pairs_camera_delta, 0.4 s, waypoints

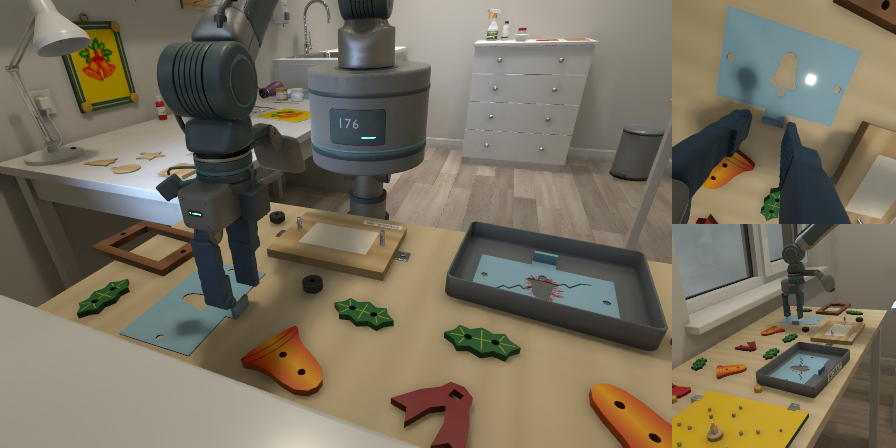R -122 72 507, 3 88 47, 37 -45 81, 41. Base. Camera 340, -3 -88 -47

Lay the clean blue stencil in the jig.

position x=+3 y=+29 z=+13 rotation rx=+0.0 ry=+0.0 rz=+0.0 | base forward=+0 left=+0 turn_left=+0.0
